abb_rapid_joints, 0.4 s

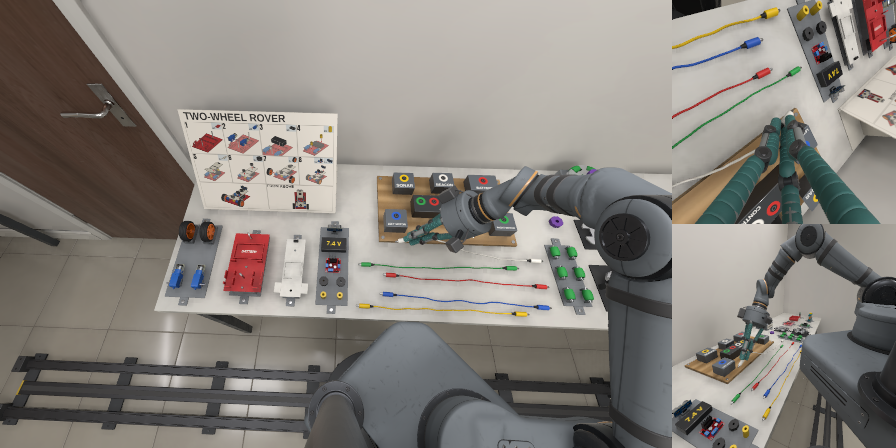R joints 46 -94 51 92 34 52 -63, 345 309 88, -34 39 -85, -78 39 49, 9. Torso joints 771. Base. Camera -17 215 785, 31 34 -89, 74 -68 0
MoveAbsJ [46.0,-93.8,50.6,92.1,34.1,51.7,-63.0], vmax, fine, tool0;
g_MoveTo 9.2;
Set_torso [771.3];
Set_base [0.0,0.0,0.0];

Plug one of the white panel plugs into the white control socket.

MoveAbsJ [42.7,-95.1,42.3,95.9,19.2,44.1,-53.0], vmax, fine, tool0;
g_MoveTo 0.0;
Set_base [-0.1,0.1,0.0];
